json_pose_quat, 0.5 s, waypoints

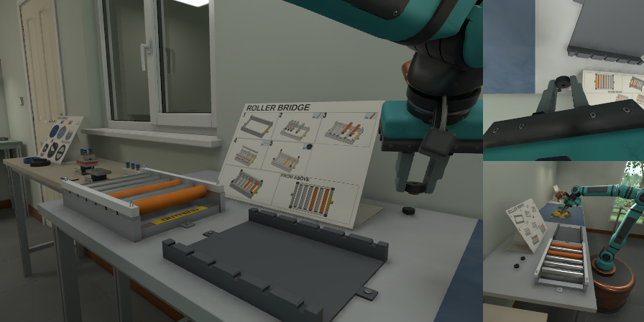R 506 -262 143, 52 7 -85, -14 99 0, 25. Camera 14 -207 248, 91 39 -16, 39 -92 -1
{"arm": {"position": [0.506, -0.262, 0.143], "rotation": [0.275, -0.065, 0.959, 0.019], "gripper": 0.025}}

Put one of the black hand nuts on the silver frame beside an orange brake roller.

{"arm": {"position": [0.391, -0.219, 0.191], "rotation": [0.270, -0.080, 0.959, 0.024], "gripper": 0.000}}
